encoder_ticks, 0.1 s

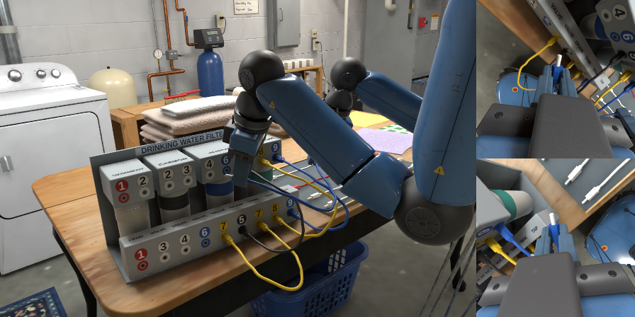R joints -28 -3 125 -12 -105 78, 429 -81 164, 35 -4 -94, -77 -59 -26, 14. L joints -1 0 129 8 -109 24, 464 179 204, 34 -14 -93, 29 -92 25, 14. Torso joints 698. Base. Camera 45 728 485, 58 -75 -33, -80 -60 -5
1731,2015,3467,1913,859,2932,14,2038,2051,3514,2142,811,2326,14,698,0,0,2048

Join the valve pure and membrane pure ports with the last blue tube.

1706,2040,3483,1903,840,2906,0,2070,2051,3482,2181,831,2259,0,698,0,0,2048
